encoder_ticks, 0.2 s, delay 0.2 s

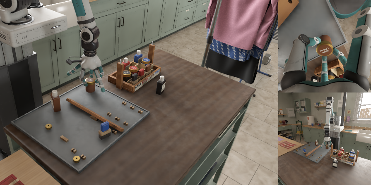R joints -17 31 131 -1 17 -74, 421 107 944, 0 0 -100, -1 100 0, 46, tips 0 -31 147, 111 -36 131, 18 25 147, -18 24 147, -113 -36 129. Torso joints 822. Base. Camera 1215 -725 1683, -43 70 -57, 82 57 9
1860,2404,3541,2042,2246,1210,46,0,-31,147,111,-36,131,18,25,147,-18,24,147,-113,-36,129,822,0,0,2048

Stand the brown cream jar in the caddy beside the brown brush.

1851,2330,3551,2042,2311,1236,29,0,-17,141,103,-33,137,12,16,142,-11,15,142,-105,-34,136,822,0,0,2048
